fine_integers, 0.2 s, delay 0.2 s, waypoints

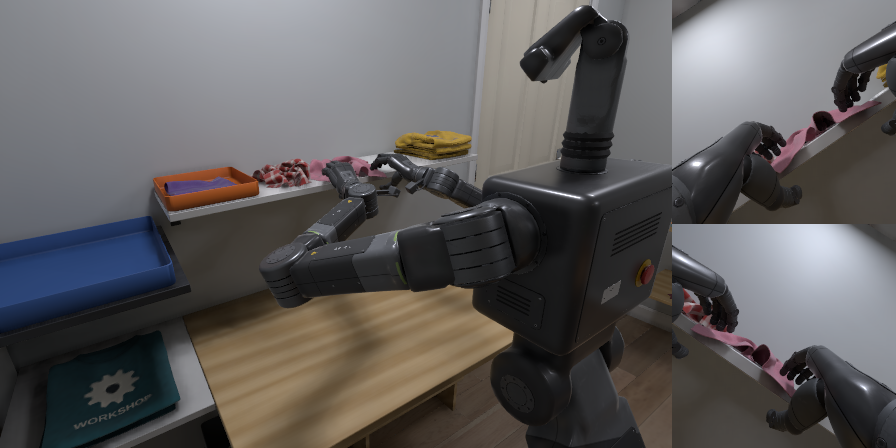R 625 -84 1211, 84 18 -51, 50 10 86, 53, tips 15 12 125, 21 79 125, 4 80 126, -13 79 121, -27 81 109. L 627 63 1212, 84 -18 -51, -50 11 -86, 58, tips 15 -12 124, 21 -90 125, 4 -81 125, -12 -82 122, -27 -83 109. Base. Camera -305 628 1493, 81 -47 -35, -52 -85 -5
62549,-8412,121091,14442,17826,10168,5256,1489,1222,12453,2083,7927,12548,402,8030,12554,-1258,7948,12130,-2725,8144,10909,62663,6319,121164,-14408,17820,-10202,5847,1550,-1203,12442,2052,-8986,12536,415,-8115,12533,-1249,-8164,12178,-2745,-8276,10942,0,0,0

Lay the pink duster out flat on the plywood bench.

62288,-8514,121564,14416,17810,10186,4003,1489,1852,12453,2082,7257,12549,404,7295,12553,-1257,7303,12132,-2726,7525,10907,62400,6402,121654,-14404,17821,-10194,4227,1549,-1755,12442,2101,-7548,12550,418,-7318,12533,-1247,-7367,12180,-2746,-7616,10939,-40,-57,2
